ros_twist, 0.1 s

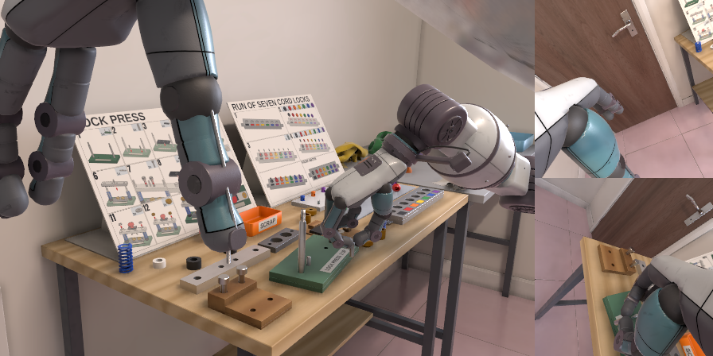R 634 -134 75, 14 -15 -98, 74 67 0, 0, tips 24 45 133, 28 68 135, 9 55 85. L 598 428 306, 0 0 -100, -100 0 0, 119, tips 22 14 152, 30 -130 154, 6 -130 154. Base. Camera 396 625 387, 45 -86 -24, -88 -47 2

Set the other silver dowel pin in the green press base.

right_twist: {linear: {x: 0.126, y: -0.171, z: -0.022}, angular: {x: 0.00, y: 0.00, z: 0.00}}
right_gripper: {position: 0.000}
right_thumb: {thumb_x: 0.000, thumb_y: 0.000, thumb_z: 0.000}
right_index: {index_x: 0.000, index_y: 0.000, index_z: 0.000}
right_middle: {middle_x: 0.000, middle_y: 0.000, middle_z: 0.000}
left_twist: {linear: {x: 0.000, y: 0.000, z: 0.000}, angular: {x: 0.00, y: 0.00, z: 0.00}}
left_gripper: {position: 0.119}
left_thumb: {thumb_x: 0.000, thumb_y: 0.000, thumb_z: 0.000}
left_index: {index_x: 0.000, index_y: 0.000, index_z: 0.000}
left_middle: {middle_x: 0.000, middle_y: 0.000, middle_z: 0.000}
cmd_vel: {linear: {x: 0.000, y: 0.000}, angular: {z: 0.00}}
